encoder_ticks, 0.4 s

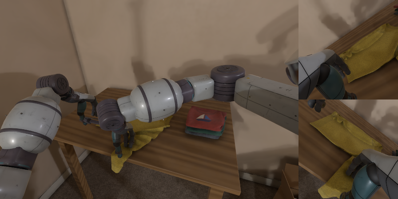R joints 126 1 -96 93 67 -100 126, 672 229 27, -14 10 -98, 81 -56 -17, 52, tips 21 21 153, 30 93 154, 5 94 154. L joints 90 48 -30 87 72 -82 -16, 855 363 112, 0 1 -100, -80 60 1, 56, tips 22 -20 153, 30 -96 154, 6 -97 154. Torso joints 262. Base. Camera 139 238 551, 85 -23 -48, -29 -96 -5
3476,2060,955,3111,2806,905,3485,52,21,21,153,30,93,154,5,94,154,3072,2592,1705,3042,2864,1120,1867,56,22,-20,153,30,-96,154,6,-97,154,262,0,0,2048

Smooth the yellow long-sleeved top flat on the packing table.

3472,2084,957,3115,2803,913,3472,58,21,22,153,30,101,155,5,96,155,3073,2591,1705,3041,2863,1119,1867,57,21,-20,153,30,-96,154,6,-97,154,261,0,0,2048
